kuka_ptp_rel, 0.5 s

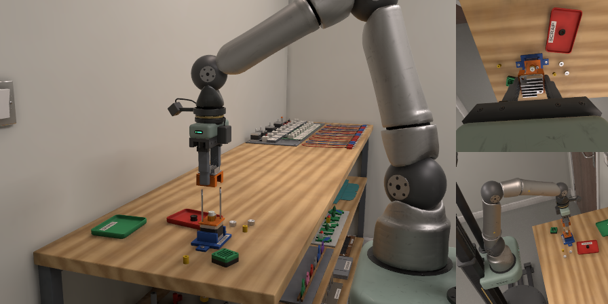R joints 34 12 46 113 -11 59 18, 460 56 152, 0 0 -100, -1 -100 0, 47. Torso joints 432. Camera 59 998 414, 35 -92 -20, -93 -35 0

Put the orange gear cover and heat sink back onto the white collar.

PTP_REL {A1 0.03, A2 -0.09, A3 -0.09, A4 0.91, A5 -0.01, A6 -0.93, A7 -0.26}
GRIP(37.7)
